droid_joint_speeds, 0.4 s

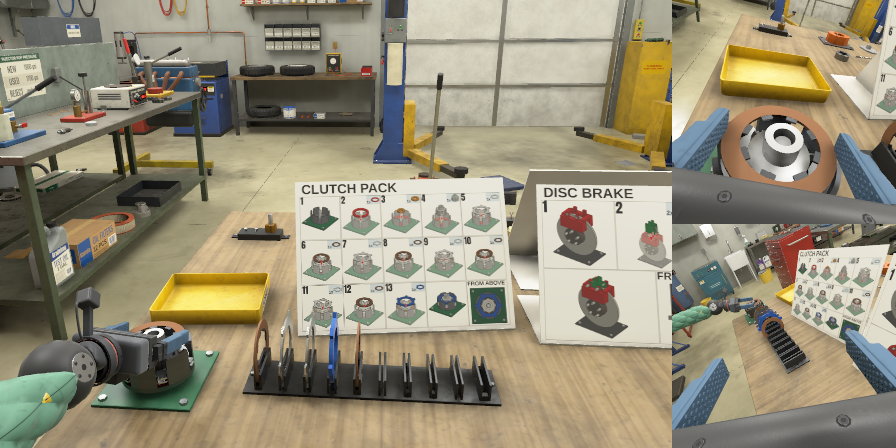R joints 62 57 -34 121 -76 48 -2, 702 -168 1122, 39 89 -22, 90 -42 -14, 110. L joints 62 87 -67 97 -69 13 -24, 828 679 890, 92 -25 -28, -26 -96 0, 99. Torso joints 461. Base. Camera 61 390 1359, 94 -2 -35, -2 -100 -1

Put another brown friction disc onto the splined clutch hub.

[-0.02, 0.01, 0.00, 0.01, 0.00, -0.02, -0.01, 0.00, 0.05, -0.01, -0.08, -0.01, -0.03, 0.02, 0.04, 0.00, 0.014, 0.000, 0.000, 0.000]
